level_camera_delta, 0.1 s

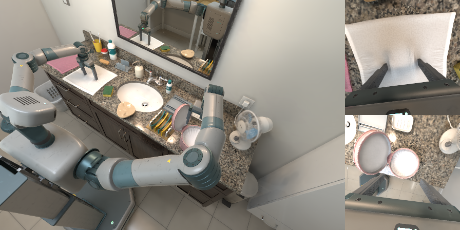R 223 731 483, 0 100 0, 90 0 -44, 128. L -596 966 1088, 0 100 1, 90 0 -44, 108. Base. Camera 984, 8 80 60, 99 -10 0

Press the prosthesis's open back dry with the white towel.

R500500501500500500500 L499503499500500500490 B500500500
